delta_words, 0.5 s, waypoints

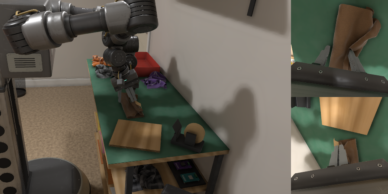R -13 493 979, 41 91 11, -88 42 -22, 1. L -52 577 1127, -2 100 0, 97 2 25, 53. Base. Camera 608, 4 44 90, 100 -8 0

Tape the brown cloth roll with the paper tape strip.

R right 0 tipaway 0 close 1 L left 3 down 6 tipaway 2 tipright 10 close 12 B500500500
